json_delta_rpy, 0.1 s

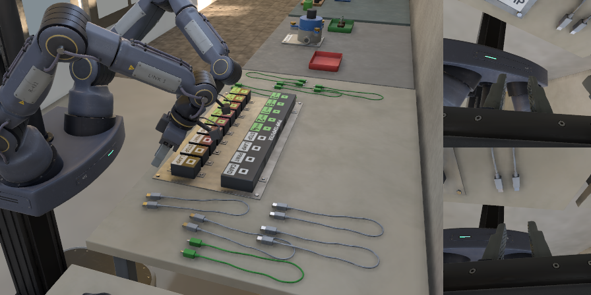R 411 -77 157, -50 -12 -86, 23 -97 0, 30. L 376 66 174, -66 -32 -68, 44 -90 0, 30. Base. Camera 871 -948 754, -27 82 -50, 95 32 0

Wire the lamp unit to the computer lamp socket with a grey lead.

{"right": {"position": {"x": -1.6, "y": -0.7, "z": -20.1}, "rotation": {"roll": -0.6, "pitch": 1.8, "yaw": -0.5}}}
